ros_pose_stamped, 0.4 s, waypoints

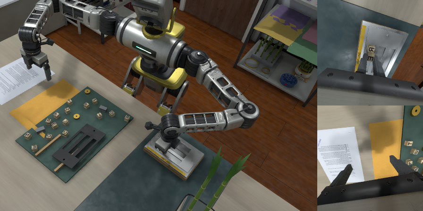R 350 -400 121, 0 0 -100, 3 100 0, 110. L 344 276 70, -14 2 -99, -98 13 14, 17. Base. Camera 945 433 1075, -60 -23 -77, -49 86 13
right_pose: {position: {x: 0.3500, y: -0.3998, z: 0.1208}, orientation: {x: 0.015, y: 1.000, z: 0.001, w: 0.000}}
right_gripper: {position: 0.1100}
left_pose: {position: {x: 0.3439, y: 0.2759, z: 0.0702}, orientation: {x: 0.658, y: -0.750, z: -0.053, w: 0.046}}
left_gripper: {position: 0.0172}
base: {forward: 0.0000, left: 0.0000, turn_left: 0.000}

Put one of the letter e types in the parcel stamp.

right_pose: {position: {x: 0.3502, y: -0.3993, z: 0.1208}, orientation: {x: 0.015, y: 1.000, z: 0.001, w: 0.000}}
left_pose: {position: {x: 0.3460, y: 0.2753, z: 0.0586}, orientation: {x: 0.658, y: -0.750, z: -0.053, w: 0.046}}
left_gripper: {position: 0.0132}
base: {forward: -0.0003, left: 0.0001, turn_left: 0.000}
